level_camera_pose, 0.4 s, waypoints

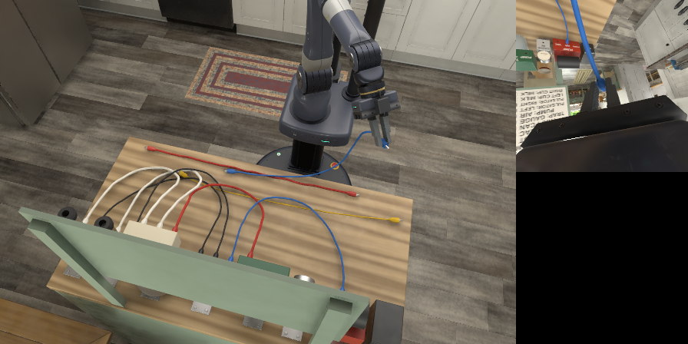R 322 878 664, 26 69 -68, 93 0 36, 16. Base. Camera 1288, -1 84 54, 100 1 0
R581719416526569432593500536016 B500500500

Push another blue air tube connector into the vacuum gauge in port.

R564747400507583445599501514000
